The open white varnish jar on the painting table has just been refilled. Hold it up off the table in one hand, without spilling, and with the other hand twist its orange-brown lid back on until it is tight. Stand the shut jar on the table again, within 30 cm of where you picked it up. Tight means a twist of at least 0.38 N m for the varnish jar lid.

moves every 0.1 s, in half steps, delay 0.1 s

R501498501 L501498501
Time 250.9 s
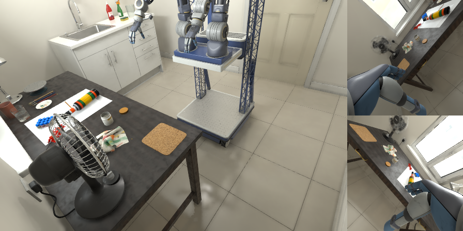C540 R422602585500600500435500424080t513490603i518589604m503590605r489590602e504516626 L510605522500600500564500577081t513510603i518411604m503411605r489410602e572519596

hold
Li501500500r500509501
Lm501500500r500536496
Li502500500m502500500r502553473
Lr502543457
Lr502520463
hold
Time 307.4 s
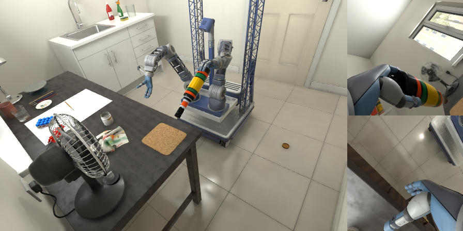C540 R420666519441532426529594518080t513490603i518589604m503589605r489589602e466645622 L513624477438541434529591530056t512494605i517427606m503425605r489428602e573638591

R521436465499494504500 L403500536495528506500
R522436464500494503500 L402506533495528506500
R524440462500494503500 L404512531495530506500
R521452462 L404520529495532506500
R515468468499498501500 L405526524496532507500
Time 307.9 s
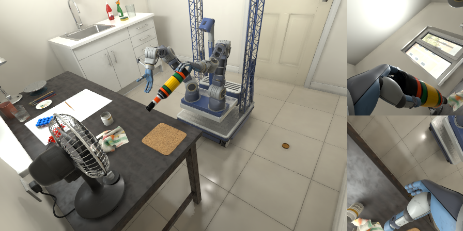C540 R426650509444531423526595519080t513490603i518589604m503589605r489589602e466647608 L485627486420537452532593518056t512494605i517427606m503425605r489428602e567637584

R513480477 L405534519496534507500
R508490485 L407540516496536507500
R504496493 L413546510498538509500
L418548504498538509500
L431544499498532509500
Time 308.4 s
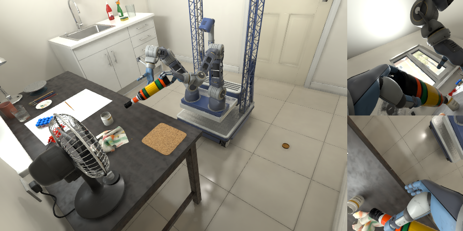C540 R428648505444530423525595519080t513490603i518589604m503589605r489589602e466648603 L460639490407531481531595506056t512494605i517427606m503425605r489428602e549637568

L445540498499528507500
L459530498499522507500
L469522499499516504500
L482514499499510504500t504458489r500503500
L490508499500506506500
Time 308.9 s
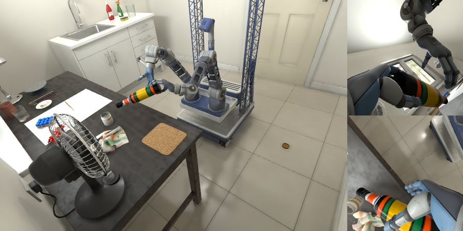C540 R428648505444530423525595519080t513490603i518589604m503589605r489589602e466648603 L449648489404528499528596500056t512494605i517427606m503425605r489428602e537641557

L494502500500504506500
L499498501
Lt502458489r500501500
hold
hold
hold
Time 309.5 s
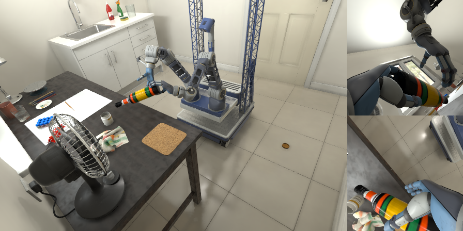C540 R428648505444530423525595519080t513490603i518589604m503589605r489589602e466648603 L448648489404526501526596500056t514494605i517427606m503425605r489428602e536642556

L501494501
hold
Lt501458489r501502500
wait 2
R498504493500498497500
R495512482498496496500
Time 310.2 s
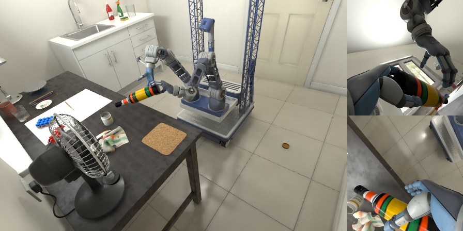C540 R428648505444530423526595519080t513490603i518589604m503589605r489589602e466648602 L448648489404526501526596500056t513494605i517427606m503425605r489428602e536642556

R494516471498496496500
R498514463i500497501r500497500 Lt500458489i500520498r501503500
R501512457500498497500t500505501i500494502m500498500
R501508457t500502501i500498501m500497500
R501506463 Lr501504500
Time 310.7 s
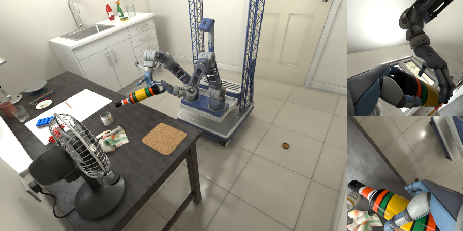C540 R427652495447532421529594519080t513493604i518585605m503588605r490586602e463653591 L448648489404526500526596500056t512494605i518427606m503425605r489428602e536642556

R503504473t500502500i500498500m500496500r500497500
R502502483t500508502i500496501m500498501
R502500489t500502500i500498500m500498500
Rt500508501i500497501m500497500
Rt500498499i500500499m500499499
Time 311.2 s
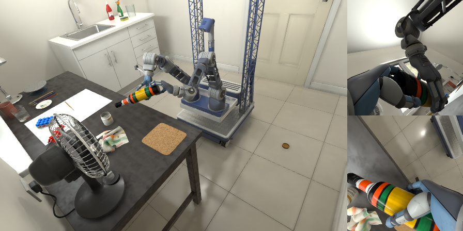C540 R427653489447532421529594519073t513497605i518583606m503584605r490584602e464656586 L448648489404526501526596500056t511495605i518427606m503425605r489428602e536642556

hold
Rt500501499i500498499m500495500r500495500 Lt503458490r500505500
Rt500504500i500496500
Rt500505500i500494500m500494500r500495500
Rt500505500i500495500m500495500r500495500 Lt504457489i498519498r501503500
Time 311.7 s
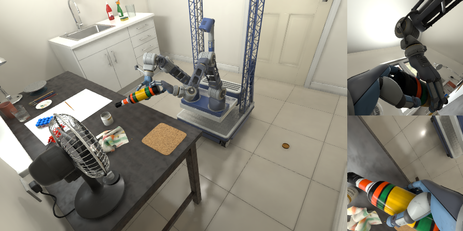C540 R427653489447532421528594519065t513500605i517579605m503578605r490579602e464656586 L448648489404526501526596500056t511495605i518427606m503425605r489428602e536642556

Rt500504500i500495500m500495500r500495500
Rt500501500i500499500m500499500r500494500
Rt501517500i500490501m500495500 Lr501504499
Rt502535495i500481499m500490499r500496500
Rt503547487i499474496m500486498r500494500
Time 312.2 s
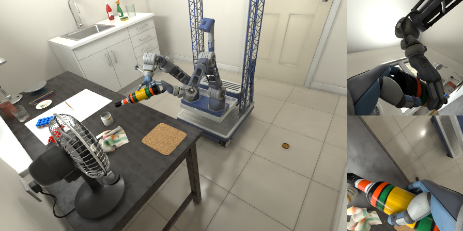C540 R427654489447532421528594519059t513504605i518575606m503576605r489575602e464656586 L448648489403526500526597500056t512495605i518427606m503425605r489428602e536642556

Ri499474496r500493500 Lr500502500
Ri499473496m501484498
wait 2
Rr501493500
hold
L501498501500500500500t501478498i499510500m501509499r501502500
Lt499500500i500501500m500501500r500501500
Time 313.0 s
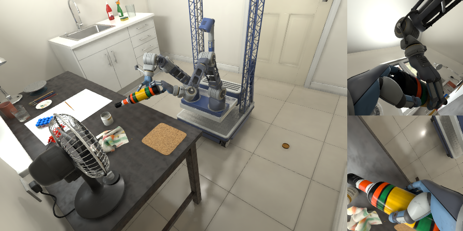C540 R427653489447532421528594519057t513506605i518574605m503576605r489575602e464656586 L448648489404527500527596500057t512495605i518427606m503425605r489428602e536642556

Lt500502500i500498500m500498500r500498500
Lt500503500i500496500m500496500r500495500
Lt501510499i500492500m500489500r500487500
Lt501513498i500489499m500489500r500486500
Lt500509499i500490498
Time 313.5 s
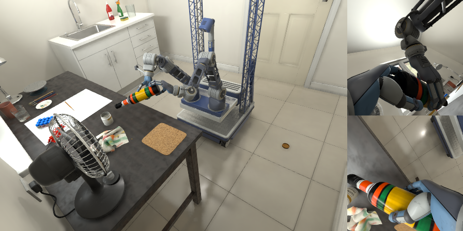C540 R427654489447532421528594519057t513506605i518574605m503576605r489575602e464656586 L448648489404526500526596500078t513506604i518417606m503414606r489416602e536642556

R501496501 Li500493498m500498500
Li499495498r501499500
hold
Lt500499500
Li500499500
hold
Li500501500
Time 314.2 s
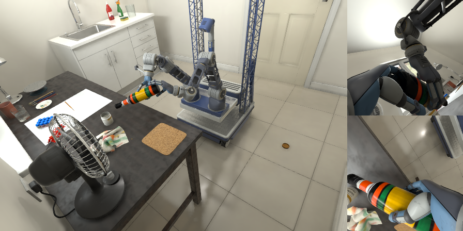C540 R427654489447532421528594519057t513506605i518575605m503576605r489575602e464656586 L448648489404526500526596500081t512509604i517410604m503412606r490412602e536642556

hold
L511494502
L527488503i500502501
L550482502500498500500
L569478501499496499500
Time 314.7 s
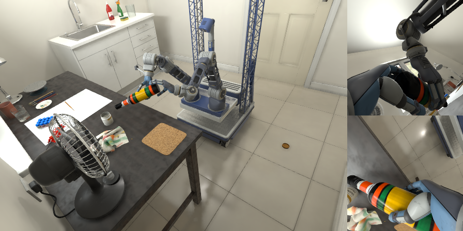C540 R427654489447532421529594519057t513506605i518575605m503576605r489575602e464656586 L452647490404526500526596500081t512509603i517411604m503412606r490412602e539641558

L588478499500494497500
L600480497501492496500
L607486495500486494500
L609494491500484492500
L607504486501480490500
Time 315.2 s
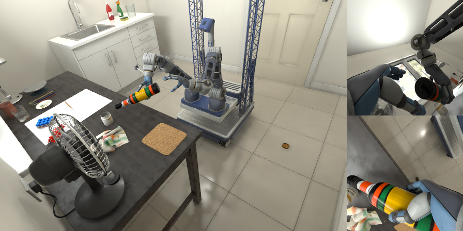C540 R427654489447532421529594519057t513506605i518575605m503576605r489575602e464656586 L477642488405530491530595503081t512509603i517413605m503412606r490412602e552637567

L605512482502476489500
L604520481502474489500
L601528478502472489500
L597532477504472487500
L594538477505470486500
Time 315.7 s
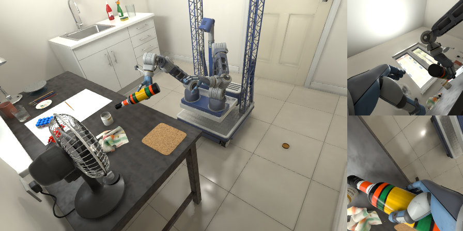C540 R427654489447532421529594519057t513506605i518575605m503576605r489575602e464656586 L506648482413540470538592513081t512509603i517413605m503412606r490412602e561636576

L592544476506468487500
L591548474506468487500
L588552475508468485500
L585556478509466487500
Rt501544486m500484497r502493500 L582558478509466490500
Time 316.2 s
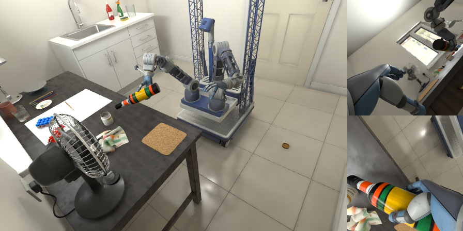C540 R427654489447532421529594519057t513506605i518575605m503576605r489575602e464656586 L531662475431553450542585531081t512509603i517413605m503412606r490412602e564636580

L581560479509468490500
L581564479511468488500
L578566479511468488500
L576568482511468491500
L576572485512468492500
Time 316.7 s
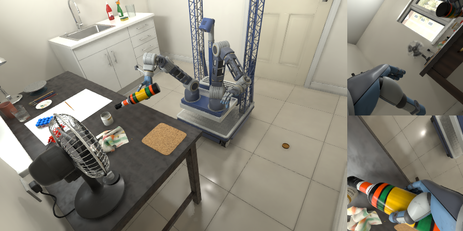C540 R427654489447532421529594519057t512506605i518574605m503576605r490575602e464656586 L554680468454564438538577552081t512509603i517413605m503412606r490412602e563636578

L574574487512470492500
L572574490511470494500
L572576492511470494500
L570578494513472495500
L571578497513472495500
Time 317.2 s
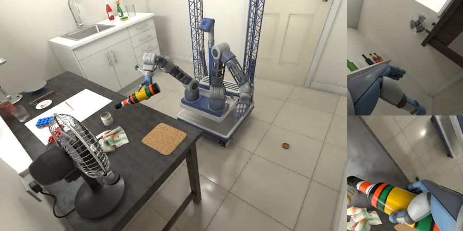C540 R427654489447532421529594519057t512506605i518574605m503576605r490575602e464656586 L575702465476573436525568569081t512509603i517413605m503412606r490412602e561637566

L571578499511474497500e484514426
L568580502511474497500
L567582504513474498500
L570580507511474499500
L568580511511476499500
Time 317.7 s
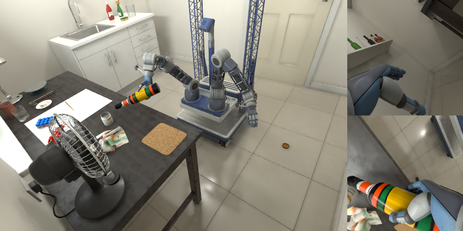C540 R427654489447532421528594519056t512506605i518574605m503576605r490575602e464656586 L594724466494580441507559580081t512509603i517413605m503412606r490412602e558643544

L567580515511476499500
L567580515511476499500
L569580519511476499500
L569578522510476501500e523556424
Rt503544487r500493500 L569576525510478501500e528560431
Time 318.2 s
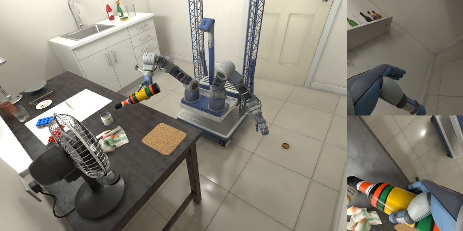C540 R427654489447532421528594519056t512506605i518574605m503576605r490575602e464656586 L613747471506586450489550586081t512509603i517413605m503412606r490412602e564657522

L569574528510478501500e535560440
L571572532511478502500e541558448
L574570535510478504500e547560454
L574568538510478504500
L574566540510478504500
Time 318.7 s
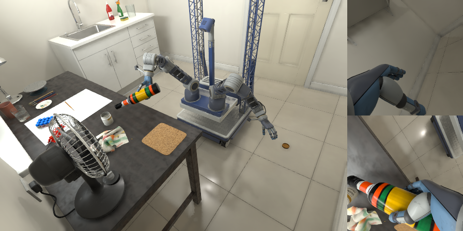C540 R427654489447532421528594519057t513506605i518574605m503576605r490575602e464656586 L633767479513591461469541586081t512509603i517413605m503412606r490412602e576673509

L576562542509478502500
L576558545509480502500
L576556547509480505500e556556489
L579556550509478505500e556556492
L579554550509478505500e559554500
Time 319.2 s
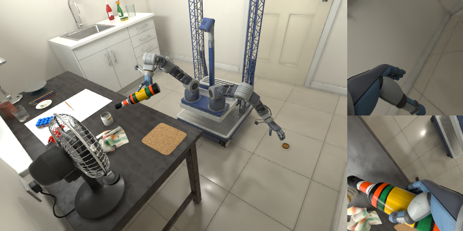C540 R427654489447532421528594519057t513506605i518574605m503576605r490575602e464656586 L654785492516595472451532581081t512509603i517413605m503412606r490412602e592688505

L577552552509480505500e560552506
L576554553509480505500e559552510
L576556553509480505500e557552514
L575558552507482507500e557556517
L572560552507482507500
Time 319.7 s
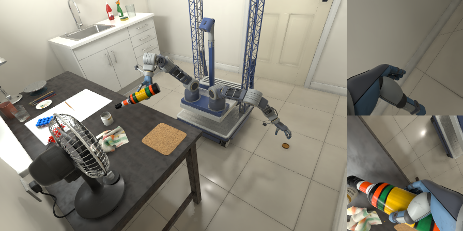C540 R427654489447532421528594519057t513506605i518574605m503576605r490575602e464656586 L675800507515597483435523572081t512509603i517413605m503412606r490412602e608703508

L569562552507482507500
L568568551509482508500
L565572548509482508500
L557578544506482508500
L550584540506484508500e540576533
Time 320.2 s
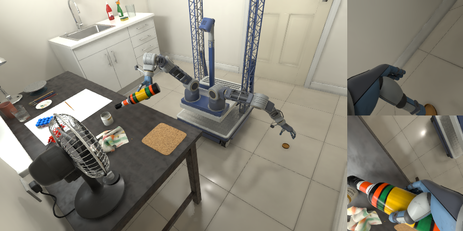C540 R427654489447532421528594519057t513506605i518574605m503576605r490575602e463655586 L693819521509599492422512562081t512509603i517413605m503412606r490412602e623719517

L543590536508486510500e536584535
L535588529508488510500
L527578521505490507500
L519564515503492506500
L512548511503494503500
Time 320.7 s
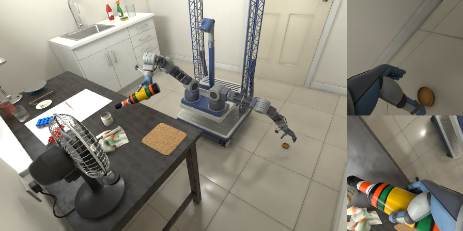C540 R427654489447532421528594519057t513506605i518574605m503576605r490575602e464656585 L702843529501600498415502553081t512509603i517413605m503412606r490412602e631738527

L507532507501496501500
L504518504501498501500
L503508503
hold
hold
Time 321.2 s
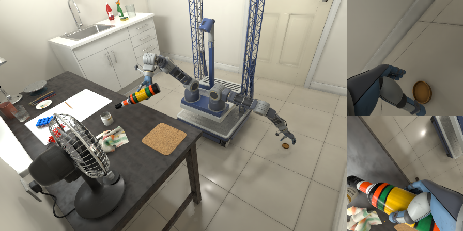C540 R427654489447532421528594519057t513506605i518574605m503576605r490575602e464656585 L704849530500600500414500550081t512509603i517413605m503412606r490412602e632742530

hold
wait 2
L499500499
hold
hold
L500498500
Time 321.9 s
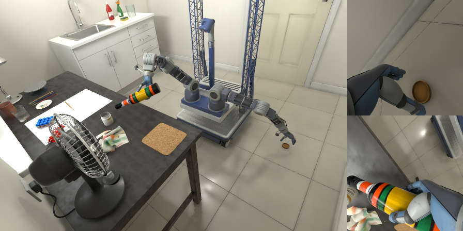C540 R427654489447532421528594519057t513506605i518574605m503576605r490575602e464656585 L704849530500600500414500550081t512509603i517413605m503412606r490412602e631742529

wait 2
Li501499500r500501500
Lt500501500m501499500r500517500
Li502499500m502499500r500543488
Lt501501500i502499500m502498500r501549467
Lt501501500r502533456
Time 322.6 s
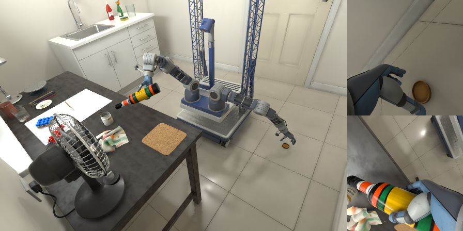C540 R427654489447532421528594519057t513506605i518574605m503576605r490575602e464656585 L704849530500600500414500550081t512510603i519412605m505411606r490454589e631742529

Li501499500r502512467
hold
Lr500500495
L500502500
L499512501
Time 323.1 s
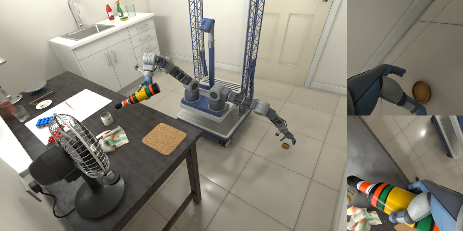C540 R427654489447532421528594519057t513506605i518574605m503576605r490575602e464656585 L704850530500600500414500550081t513510603i520411604m505410606r491466556e631743529

L500524503t500495501i500506501m500505499
L502536504499498501500i500507501
L500546506t500495501m500504500
L500542503t500495501
L500532500t500486502i500505501m500506501r500500498
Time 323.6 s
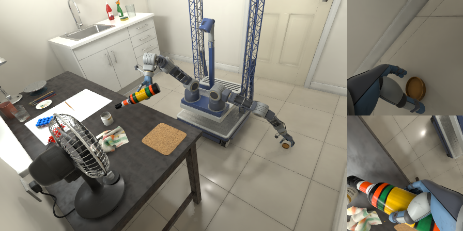C540 R427654489447532421528594519057t513506605i518574605m503576605r490575602e464656585 L704859531499600500413499550075t513504605i520418605m505416605r491466556e632751534

L500520500t500496500i500504500m500505500r501500500
L500512500t500499499
Lt499500500m500502500r500500501
Lt500480499i499510500m500511499r500500498
Lt500493500i500503500m500504500r499500500
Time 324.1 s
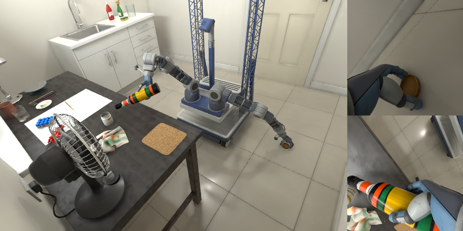C540 R427654489447532421528594519057t513506605i518574605m503576605r490575602e464656585 L704863531499600500413500550057t513494606i520425606m505423605r492466555e632754535

Lt501485498i500508500m500508499r500500498
Lt502471494i499516499m500514498r500500498
Lt503460488i498522498m500520496
Lt503462488r500500498
Lt504458484i498526495m500525494r500500498
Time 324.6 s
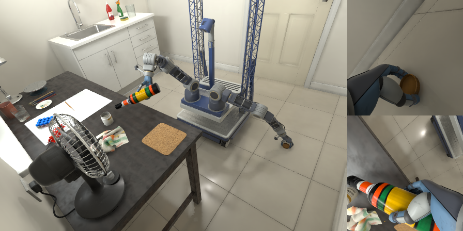C540 R427654489447532421528594519057t513506605i518574605m503576605r490575602e464656585 L704863531499600500413500550050t513489605i520427606m505426605r492466552e632754535

Lr500500498
Lr500500498
Lr500500498
Re496492507 Le494504497
L500496500t505456483r500499498
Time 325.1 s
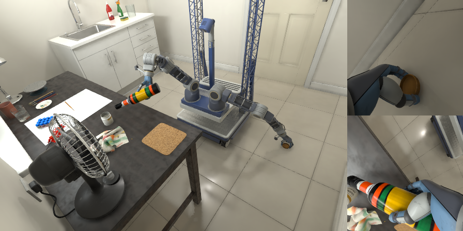C540 R427654489447532421528594519057t513506605i518574605m503576605r490575602e463656585 L704863531499600500413500550049t513490605i521429605m505428605r492466549e631755535

Rm502484497 L500492500
Re496488510 L499490501e500492500
L500488500e499488501
Re495480514 L500486500r500499499e499486501
Re495480514 L499484501e500484500
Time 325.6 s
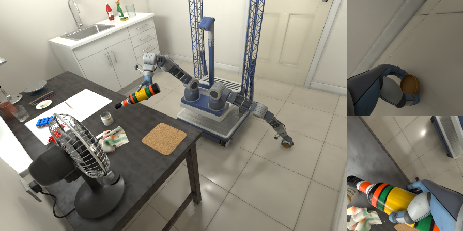C540 R427654489447532421528594519057t513506605i518574605m504576605r490575602e462652588 L704860531499600500413499550049t513490605i521429605m505428605r492465547e631752535

Re494476516 L500478500e500480500
R500498503e494476516 L500476500e500478500
Re494474516 L500476500e500476500
Re494472516 L500474500e500474500
Re494468516 L501470501e500472500
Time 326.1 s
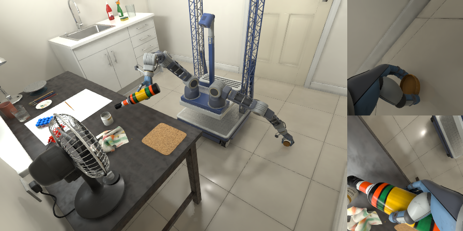C540 R427654489447532421528594519057t513506605i518574605m504576605r490575602e461645592 L704854531499600500413500550049t513490605i521429605m505428605r492464547e631746535

Re492468515 L500468500e500470500
Re492466515 L500466500e500468500
Re492464515 L500464500e500466500
Re492462515 L500464500e500464500
Re494462513 L500462500e500462500
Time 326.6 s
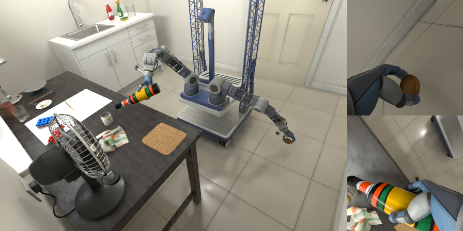C540 R427654489447532421528594519057t513506605i518574605m504576605r490575602e459636596 L704844531499600500413500550049t513490605i521429605m505428605r492464547e631737535

R501498501e494462513 L500460500e500460500
Re493460510 L500458500e500458500
Re493460510 L500456500e500458500
Re492460509 L501456501e500456500
Re493460507 L500454500e500456500
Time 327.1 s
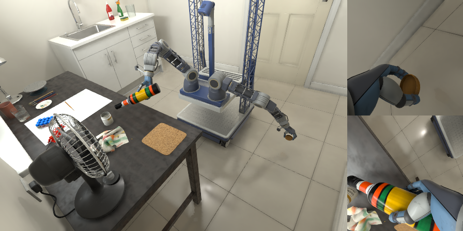C540 R427654489447532421528594519057t513506605i518574605m504576605r490575602e457625598 L704833531499600500413500550049t513490605i521429605m505428605r492464547e631725535

Re495460506 L499454501e501454499
Re495462506 L500454500e500454497
Re493464505 L501452501e500454497
Re494462503 L500454500e500454497
Rt504545487m500484497e494462503 L500456500e500456500
